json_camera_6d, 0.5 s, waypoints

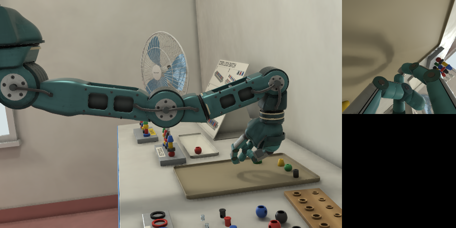R 191 124 1115, -40 65 64, -54 -73 41, 21, tips 0 29 107, 12 7 155, -12 7 154. Base. Camera 1163, -9 -98 -18
{"arm": {"position": [0.191, 0.124, 1.115], "rotation": [-0.740, 0.188, -0.646, -0.544, -0.732, 0.410], "gripper": 0.021, "thumb": [0.000, 0.029, 0.107], "index": [0.012, 0.007, 0.155], "middle": [-0.012, 0.007, 0.154]}, "base": [0.000, 0.000, 0.000]}

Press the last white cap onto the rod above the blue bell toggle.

{"arm": {"position": [0.193, 0.150, 1.119], "rotation": [-0.739, 0.192, -0.645, -0.545, -0.734, 0.405], "gripper": 0.017, "thumb": [0.000, 0.029, 0.106], "index": [0.010, 0.005, 0.153], "middle": [-0.009, 0.005, 0.153]}, "base": [0.000, 0.000, 0.000]}
